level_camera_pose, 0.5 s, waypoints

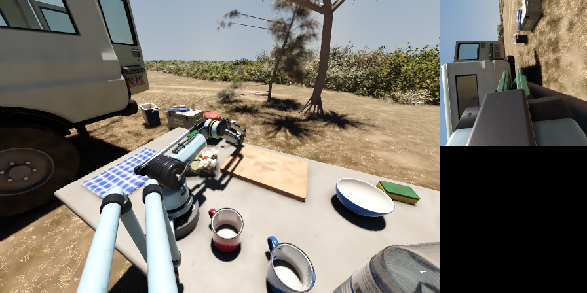R 26 417 977, -50 15 85, 24 97 -3, 17. Camera 489, 0 52 85, 100 0 0
R507604494450515585524597497017

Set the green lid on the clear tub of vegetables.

R506600491447511584518598499010
